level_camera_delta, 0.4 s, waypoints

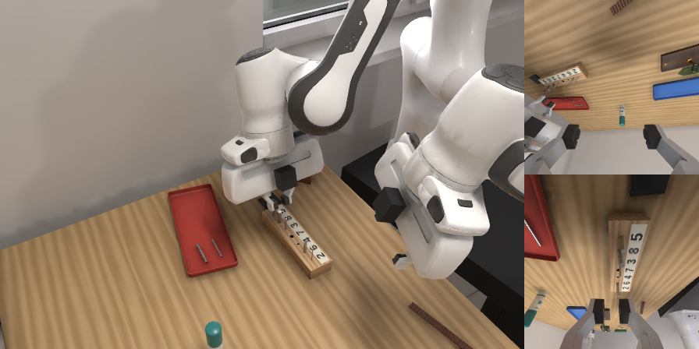R 32 647 664, 16 95 -28, 87 1 50, 16. L 189 532 473, -31 95 3, 15 8 -99, 72. Camera 1554, 0 66 75, 100 0 0

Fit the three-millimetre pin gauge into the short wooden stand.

R514522502502499500500 L517530552498518511500
